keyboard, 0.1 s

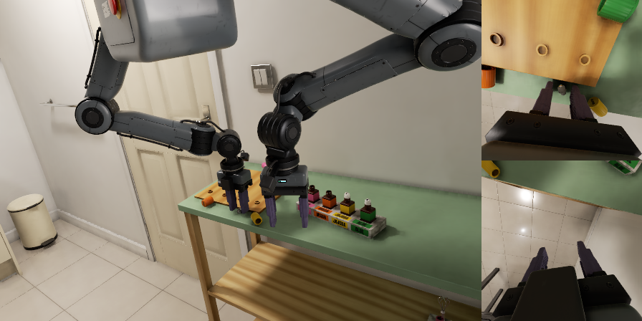R 48 415 678, 0 100 0, 97 0 -26, 60. L -80 516 952, 0 100 0, 81 0 -58, 35. Base. Camera 538, -5 36 93, 99 14 0

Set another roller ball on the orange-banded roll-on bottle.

L> f2 x35
